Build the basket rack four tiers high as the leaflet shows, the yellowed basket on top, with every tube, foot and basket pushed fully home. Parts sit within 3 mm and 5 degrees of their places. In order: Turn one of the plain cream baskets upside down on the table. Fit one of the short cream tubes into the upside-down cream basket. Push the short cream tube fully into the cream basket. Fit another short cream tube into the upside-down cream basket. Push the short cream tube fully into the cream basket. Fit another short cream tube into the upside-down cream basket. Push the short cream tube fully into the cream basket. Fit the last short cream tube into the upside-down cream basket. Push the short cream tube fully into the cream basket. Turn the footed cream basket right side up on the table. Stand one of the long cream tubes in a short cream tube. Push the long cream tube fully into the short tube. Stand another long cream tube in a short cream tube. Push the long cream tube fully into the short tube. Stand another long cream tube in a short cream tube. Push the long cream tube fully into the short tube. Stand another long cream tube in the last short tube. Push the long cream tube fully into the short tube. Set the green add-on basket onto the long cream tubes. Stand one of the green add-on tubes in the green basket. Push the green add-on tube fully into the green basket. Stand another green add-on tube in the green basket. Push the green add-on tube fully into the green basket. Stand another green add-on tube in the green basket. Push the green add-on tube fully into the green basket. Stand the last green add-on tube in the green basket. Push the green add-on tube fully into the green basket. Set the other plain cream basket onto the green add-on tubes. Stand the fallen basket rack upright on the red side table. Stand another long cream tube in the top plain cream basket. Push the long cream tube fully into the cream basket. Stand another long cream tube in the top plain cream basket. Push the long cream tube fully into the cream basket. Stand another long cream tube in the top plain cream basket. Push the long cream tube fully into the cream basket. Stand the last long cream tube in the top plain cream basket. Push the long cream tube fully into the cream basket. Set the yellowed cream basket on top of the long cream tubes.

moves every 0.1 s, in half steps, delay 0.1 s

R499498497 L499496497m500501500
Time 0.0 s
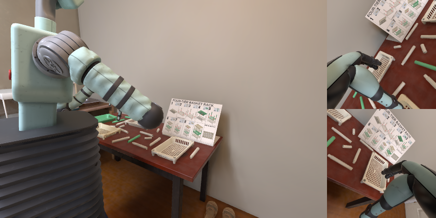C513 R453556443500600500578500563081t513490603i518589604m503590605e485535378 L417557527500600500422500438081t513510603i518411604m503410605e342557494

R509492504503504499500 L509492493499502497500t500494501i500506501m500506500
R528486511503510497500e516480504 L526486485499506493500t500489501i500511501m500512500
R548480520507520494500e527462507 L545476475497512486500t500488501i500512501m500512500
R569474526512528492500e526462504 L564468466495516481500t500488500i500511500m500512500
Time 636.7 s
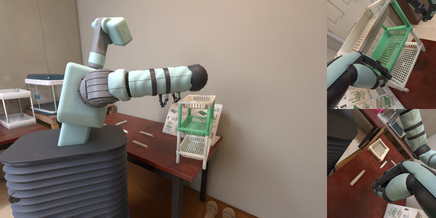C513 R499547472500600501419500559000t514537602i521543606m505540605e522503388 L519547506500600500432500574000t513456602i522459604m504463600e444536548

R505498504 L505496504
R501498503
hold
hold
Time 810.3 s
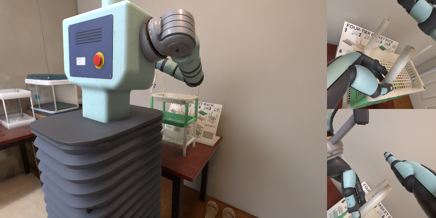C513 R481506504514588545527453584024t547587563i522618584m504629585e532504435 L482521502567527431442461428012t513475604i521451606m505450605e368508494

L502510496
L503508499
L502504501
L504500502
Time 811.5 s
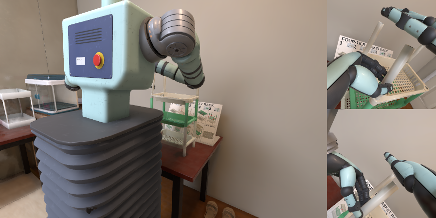C513 R481513504514588545527453584024t547587563i522618584m504629585e533506434 L481524501572529436437487423012t513475604i519450606m506450605e366518486

R502512496 L496500490514500488500
R502506496 L497502492507500494500
R501502498
hold
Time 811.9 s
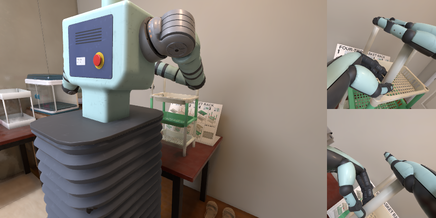C513 R481516504514588545526453584024t547587563i522618584m504629585e534507433 L480524500574529439437499423012t514475604i519450606m506451605e365522481

hold
hold
R500502496 L500500496503500497500
R500508496 L499500493505500493500
R500510496 L499500493504500495500
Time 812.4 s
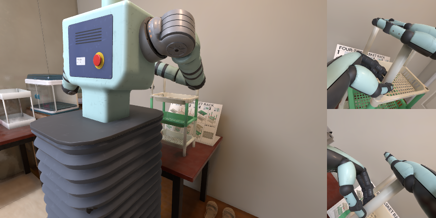C513 R481516504514588545526453584024t547587563i522618584m504629585e534508433 L480524500574528440437501422012t514475604i519450606m506451605e365523480

R500510496 L499500493505500498500t499485495
R501510498 L500500496503500497500
R501510498
R502514501502500501500 L503502499
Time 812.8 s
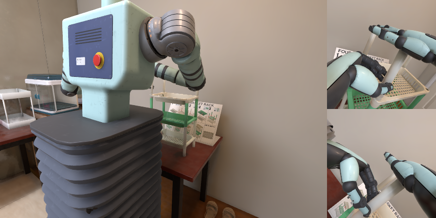C513 R480519504514588545526453584024t547587563i522618584m504629585e534509432 L479524499576528441437505422012t514475604i519450606m506451605e365525478

R504520502504500500500e507498499 L502504501
R504524502e505498498 L502506501
R503526503 L504506502
R501522503
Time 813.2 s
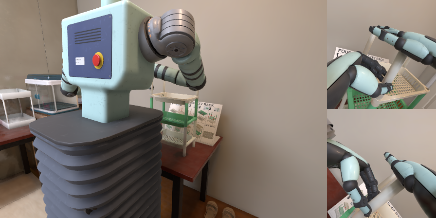C513 R480521504514587546526451583024t547587563i522618584m504629585e534508432 L479525499576528441437505422012t513474604i519449606m506450605e366526477

R502522501 L500498500
hold
R504524502 Lt499485495i499510496
R500524504 L504498502
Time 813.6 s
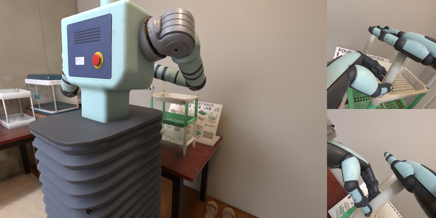C513 R480521504514588546526452583024t547587563i522618584m504629585e534508432 L479526499576527441437505422012t513474604i519449606m506450605e366526477

R498524506
R501524498 L502498501
R508524492504500500500
R514524497
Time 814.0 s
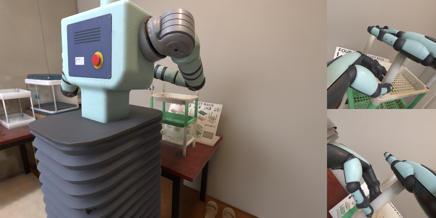C513 R479521504514588546526452584024t547587563i522618584m504629585e534509432 L479526499576527440437505422012t512475604i520450606m506450605e366526477

R517524507
R509524510
R502524512
R501524507
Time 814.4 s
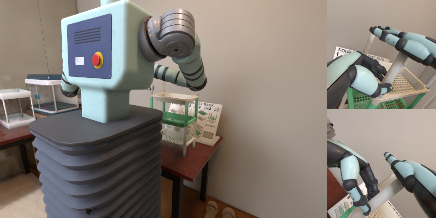C513 R481521505515587547526451583024t547587563i522618584m504629585e534509432 L479526499576527441437505422012t512474604i520449606m506450605e366526477

R504524502
R504522500
hold
hold
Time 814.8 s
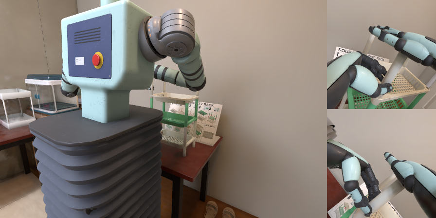C513 R480521504514587547526451583024t547587563i522618584m504629585e534509432 L479526499576528441437505422012t512474604i520449606m506450605e366526477

R503524503
R505526504
R506528502
hold
R505530504
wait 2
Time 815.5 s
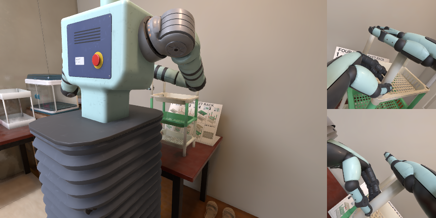C513 R480521504514587547526451583024t547587563i522618584m504629585e534509432 L479526499576528441437505422012t512474604i520449606m506450605e366526477

R508512501502500501500e510498498 Lt500489497i499508498m500505498
R513492495500500504500e514494497 Lt500496499i500503499m500502499
R525466487501502509500e522496489 Lt500501500i500499500m500499500
R539444473500502515500e532498481 Lt499501500m500498500
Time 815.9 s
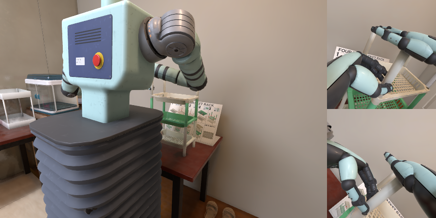C513 R482520504512588545528453584024t547587563i522618584m504629585e535509432 L480526500576527440437505422013t513475604i520449606m506450605e366526477

R554442458499502523500e546506467 Lt499501500i499498500m500498500
R566456449497504529500e554512453 L498496495t499502500i500498500m500497500
R579470446496506531500e559514440 L486494507t500505500i500493500m500493500
R583480446496508531500e564514429 L471494523501498503500t500511500i500489499m500488500
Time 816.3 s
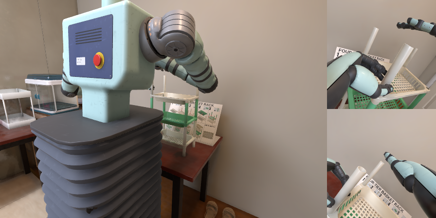C513 R494509495496590544538461584024t547587563i522618584m504629585e545510424 L479526500576527441437505423018t512477604i520446606m506447605e366526477

R584488444498508532500 L458502534504490506500t500515500i500485499m500485500
R584492444500510530500 L453508541506482507500t500514500i500486500m500485500
R585500442501512529500 L456514538508476508500t500508500
R585506440501514529500 L464520535511472511500
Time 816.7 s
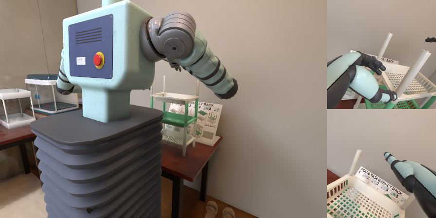C513 R512507484478587544551472581024t547587563i522618584m504629585e558513407 L470527509580533449445505417050t512492605i520430606m506429606e360522475

R587512441502516527500 L466524536512470514500e478494480
R584518444502518522500 L468524535510468513500
R581524445503520519500 L468524535510468513500
R579528446504520517500 L466524536510468513500
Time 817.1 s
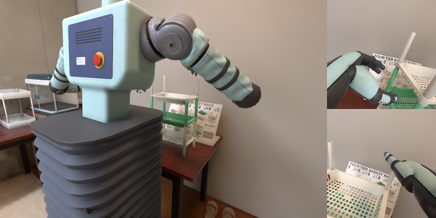C513 R531510471468581549565482573024t547587563i522618584m504629585e566517382 L462533518585543471464508407055t512494605i520427606m506427605e355521470

R577532445503520514500 L467524534510468513500
R574536446504522512500 L470522531511470511500
R572540447502524510500 L479516524510478508500
R571544449501524507500 L488510514504486506500
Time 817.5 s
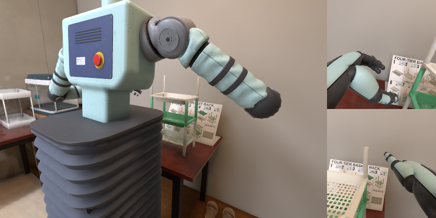C513 R548518460467576556578488562024t547587563i522618584m504629585e565518358 L455538526585552493484513402055t512494605i520427606m506426605e358530460

R569548453502524505500 L492504508501492503500
R567552452500526504500
R565554453499526502500
R562556454498526499500
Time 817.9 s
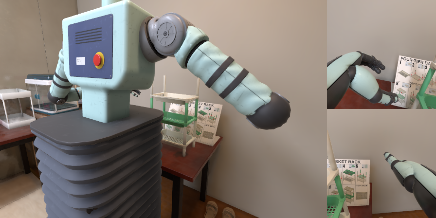C513 R564529450475574562588492546024t547587563i522618584m504629585e558520341 L454540528584554498489514402055t512494605i520427606m506426605e360533458

R560558455496524498500
R559560457495524496500 L499498497
R555560462493524495500
R549558464493522495500
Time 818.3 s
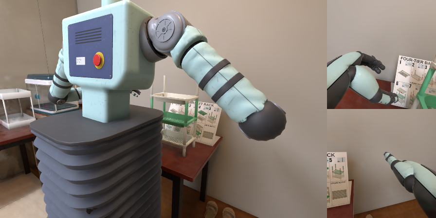C513 R580544439489577563596491527024t547587563i522618584m504629585e548525333 L454540528584554498489514402055t512494605i520427606m506426605e360533458

R537544474495516496500
R521526485497510497500
R509512493
hold
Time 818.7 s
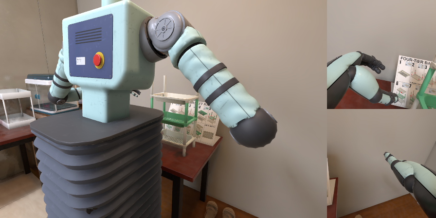C513 R586552435496578562597490520024t547587563i522618584m504629585e544527332 L454540528584554498489514402055t512494605i520427606m506426605e360533458

hold
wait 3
R498496499 L500498500
hold
R498496499
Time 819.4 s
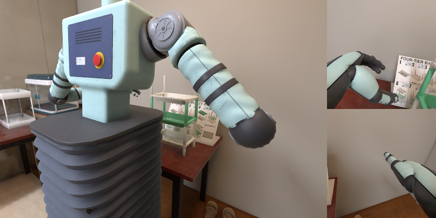C513 R586552435496578562597490520024t547587563i522618584m504629585e544528332 L454540528584554498489514402055t512494605i520427606m506426605e360533458

hold
hold
B500501499
B499507495
B498518486
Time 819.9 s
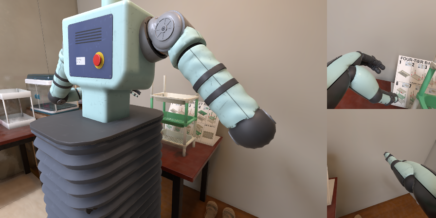C513 R585552435496578562598490519024t547587563i522618584m504629585e543528332 L455540528584554497488514402055t512494605i520427606m506426605e359533459

R493494501 L493498501500500500500 B496531477
B495543469
B495552462
B495558457
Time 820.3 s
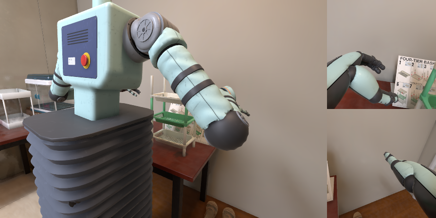C513 R575552431501578562599490512024t547587563i522618584m504629585e528528332 L451540534584554491481514403055t512494605i520427606m506426605e353532470

B494560455
B494559456
B495555458
B495549463
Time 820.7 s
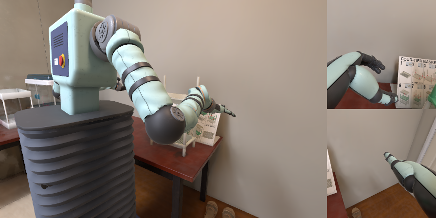C513 R555551428509578561599489498024t547587563i522618584m504629585e497528335 L447540546582554480468514406055t512494605i520427606m506426605e342533495

B496540470
B497529479
B498516489
hold
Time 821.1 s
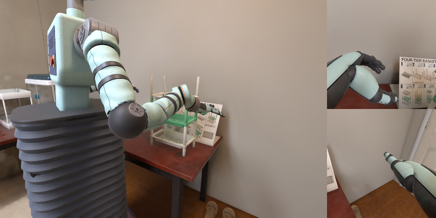C513 R544551427515579560599489490024t547587563i522618584m504629585e475528340 L445540554580554473460513409055t512494605i520427606m506426605e336533514

hold
hold
hold
hold
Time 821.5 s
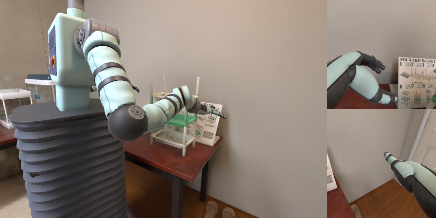C513 R545552426514578561599490490024t547587563i522618584m504629585e474528340 L447540553580554473460514409055t512494605i520427606m506426605e336533515

hold
hold
hold
hold
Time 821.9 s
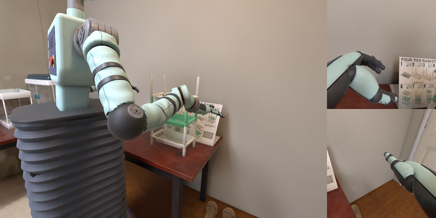C513 R544552427514578560599489490024t547587563i522618584m504629585e474528340 L446540554580554473460514409055t512494605i520427606m506426605e335533515

hold
R498502499e493514506 L498502499
R498516499e480542518 L498516499e498514504
R498532499e474566526 L498534499e498528506
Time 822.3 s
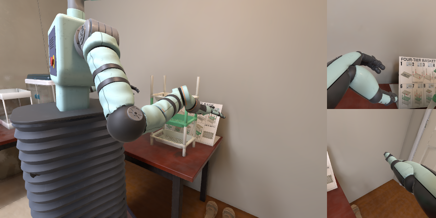C513 R544553427514578560599489490024t547587563i522618584m504629585e473529341 L446541554580554473460514409055t512494605i520427606m506426605e335533515

R500544500499500502500e473576530 L500546500499500502500e498538506
R500552500e472576532 L500550500e498540504
R500546500e477566525 L500544500e497538503
R498538499e483558519 L498538499e497538503
